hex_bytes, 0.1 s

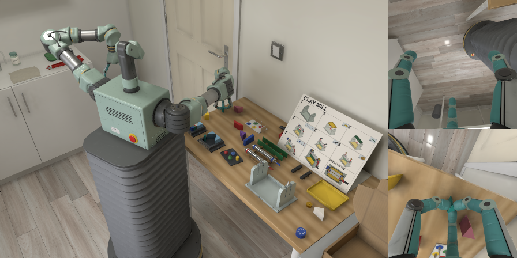R 130 1162 1732, 4 99 10, 88 -8 46, 6, tips 0 -12 133, 9 5 133, -10 6 133. L -436 883 1655, 0 100 0, 82 0 -57, 142, tips 0 82 147, 71 -41 147, -71 -41 147. Base. Camera 1187, -2 60 80, 100 4 0

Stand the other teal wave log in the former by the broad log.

800800800800800800FFF8008117F67EB7F97F08177EC7F0800800800800800800000800800800800800800800800800800800800
